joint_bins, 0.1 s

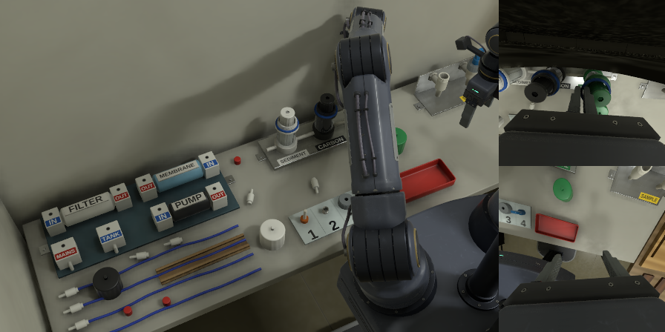R joints -50 2 -41 127 -22 57 2, 311 -214 224, -1 0 -100, 34 -94 0, 80. L joints -29 63 -3 64 -17 63 37, 550 -47 129, 0 0 -100, 1 -100 0, 5. Torso joints 569. Base. Camera -337 638 1281, 55 -24 -80, -41 -91 0

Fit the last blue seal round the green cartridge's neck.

128 128 128 128 128 128 128 185 128 128 128 127 128 128 128 35 128 128 128 128
